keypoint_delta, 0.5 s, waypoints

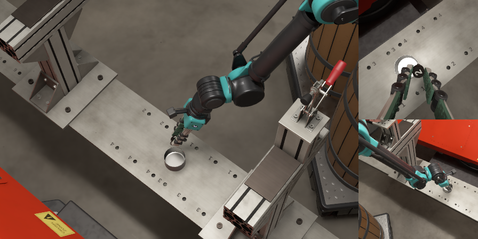R -69 1701 826, -41 91 -10, -2 10 99, 23. Camera 1825, -3 89 46, 100 4 0

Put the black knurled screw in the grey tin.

R515511470503502522501497476
